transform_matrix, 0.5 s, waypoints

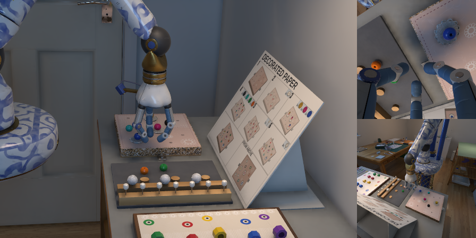R 471 44 854, 0 0 -100, 84 55 0, 28, tips 0 -22 146, 19 11 147, -19 11 146. Base. Camera 254 -1365 1474, 18 91 -37, 98 -18 5
matrix: -0.546 0.838 -0.003 0.471 0.838 0.546 0.005 0.044 0.005 0.000 -1.000 0.854; gripper: 0.028; thumb: 0.000 -0.022 0.146; index: 0.019 0.011 0.147; middle: -0.019 0.011 0.146
base: 0.000 0.000 0.000

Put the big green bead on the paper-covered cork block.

matrix: -0.554 0.833 0.003 0.491 0.833 0.554 -0.001 -0.027 -0.002 0.002 -1.000 0.836
